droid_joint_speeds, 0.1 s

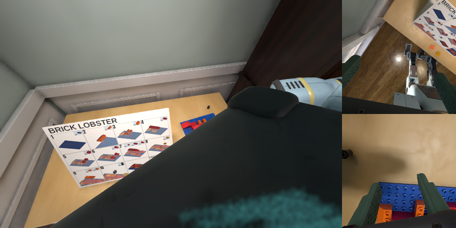R joints 93 101 -112 138 -116 65 41, 200 -423 74, -9 0 -100, -1 100 0, 53. L joints 11 140 44 83 -40 113 -151, 371 332 634, 0 0 -100, 0 -100 0, 110. Torso joints 447. Base. Head -35 54. Camera 151 -42 610, 48 -34 -81, -58 -82 0

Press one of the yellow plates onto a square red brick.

[-0.17, 0.52, -0.28, 0.09, -0.30, -0.48, 1.04, 0.52, 0.00, 0.01, 0.00, -0.01, 0.00, 0.00, 0.00, 0.00, -0.001, 0.000, 0.000, 0.00, 0.00, 0.00]
